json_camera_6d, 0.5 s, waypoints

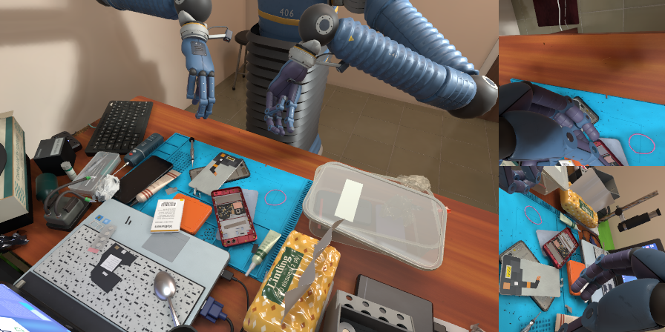R -129 -152 697, -22 80 55, 35 59 -73, 66, tips 15 1 143, 24 82 142, 6 83 142, -9 32 71. L 85 -91 658, -10 98 -19, 59 -9 -81, 23, tips 15 -22 144, 23 -60 142, 6 -61 142, -9 -32 71. Camera 521, 1 -72 -69
{"right": {"position": [-0.129, -0.152, 0.697], "rotation": [0.913, -0.034, 0.407, 0.347, 0.593, -0.727], "gripper": 0.066, "thumb": [0.015, 0.001, 0.143], "index": [0.024, 0.082, 0.142], "middle": [0.006, 0.083, 0.142], "ring": [-0.009, 0.032, 0.071]}, "left": {"position": [0.085, -0.091, 0.658], "rotation": [0.805, 0.188, 0.563, 0.585, -0.094, -0.806], "gripper": 0.023, "thumb": [0.015, -0.022, 0.144], "index": [0.023, -0.060, 0.142], "middle": [0.006, -0.061, 0.142], "ring": [-0.009, -0.032, 0.071]}}

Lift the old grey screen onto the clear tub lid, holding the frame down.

{"right": {"position": [-0.123, -0.081, 0.690], "rotation": [0.801, -0.118, 0.587, 0.550, 0.532, -0.644], "gripper": 0.066, "thumb": [0.015, 0.000, 0.142], "index": [0.024, 0.083, 0.142], "middle": [0.006, 0.083, 0.142], "ring": [-0.008, 0.032, 0.071]}, "left": {"position": [0.042, -0.088, 0.702], "rotation": [0.892, 0.446, 0.069, 0.111, -0.070, -0.991], "gripper": 0.023, "thumb": [0.015, -0.022, 0.144], "index": [0.023, -0.061, 0.142], "middle": [0.006, -0.060, 0.142], "ring": [-0.009, -0.031, 0.071]}}
